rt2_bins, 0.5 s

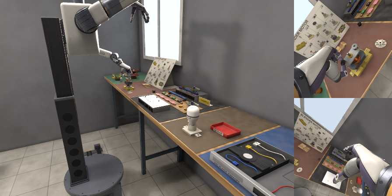R 449 48 1373, 0 0 -100, 100 0 0, 96, tips 15 -12 123, 21 106 124, 4 106 125, -13 107 122, -28 104 102. L 434 378 911, 3 2 -100, -90 43 -2, 7, tips 17 -32 106, 18 -63 109, 7 -45 63, -10 -43 56, -22 -42 51. Camera -48 -1210 1237, 38 87 -31, 91 -40 -3

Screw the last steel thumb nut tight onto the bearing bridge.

0 128 128 128 128 128 128 0 128 128 128 128 128 128 128 128 128 128 128 128 128 128 128 128 128 128 128 130 107 255 128 128 128 128 128 128 128 128 128 128 128 128 128 128 128
